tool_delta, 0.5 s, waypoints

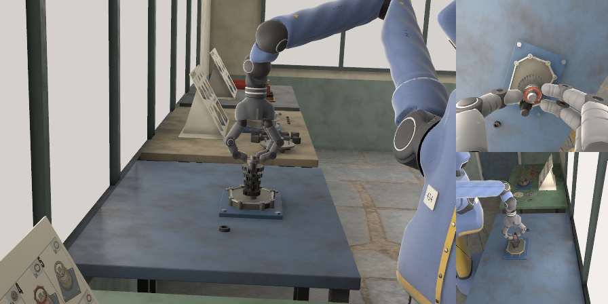R 84 438 1832, 0 100 -2, 97 1 25, 31, tips 0 -28 159, 15 25 160, -15 26 160. Base. Camera 567, 1 22 97, 100 -3 0

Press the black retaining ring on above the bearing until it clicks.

R498499478500500500499t500501500i500501500m500500500 B500500500
